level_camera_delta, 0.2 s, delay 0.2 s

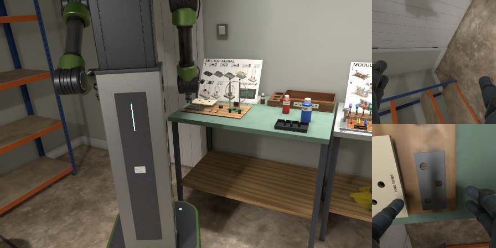R 14 543 1774, -1 100 -1, -47 -2 -88, 88, tips 0 -53 146, 12 52 146, -12 52 146. L -452 466 1576, 1 50 87, 0 87 -50, 126, tips 0 75 145, 12 -74 147, -12 -74 147. Base. Camera 1367, -2 37 93, 100 6 0

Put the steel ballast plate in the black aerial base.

R508500497499500499501t500500500i500500500m500500500 L500500500t500500500i500500500m500500500 B500500500
